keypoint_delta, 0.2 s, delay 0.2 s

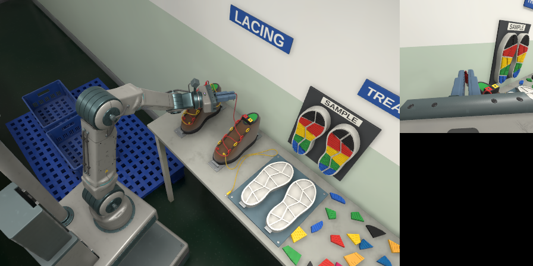R 121 795 793, 98 1 19, 19 -11 -98, 7. Camera 1034, 0 79 61, 100 0 0

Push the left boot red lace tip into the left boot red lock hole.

R543519442493493519495498532
